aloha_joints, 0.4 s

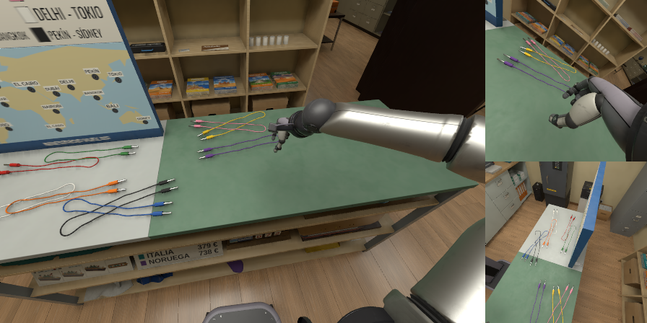R joints 140 52 40 110 -91 -41 65, 542 -151 191, 3 25 -97, 100 -7 1, 25, tips 13 13 105, 13 64 105, 5 36 63, -8 34 55. Torso joints 769. Base. Head -6 49. Camera 129 -10 589, 66 -6 -75, -10 -99 0
[2.445, 0.904, 0.697, 1.913, -1.593, -0.721, 1.132, 0.31, 0.013, 0.013, 0.105, 0.013, 0.064, 0.105, 0.005, 0.036, 0.063, -0.008, 0.034, 0.055, 0.769, 0.000, 0.000, 0.000, -0.100, 0.850]

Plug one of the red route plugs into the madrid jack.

[2.321, 0.845, 0.737, 1.872, -1.670, -0.588, 1.313, 0.03, 0.014, 0.032, 0.101, 0.015, 0.042, 0.100, 0.005, 0.036, 0.061, -0.008, 0.034, 0.053, 0.769, 0.000, 0.000, 0.000, -0.100, 0.850]
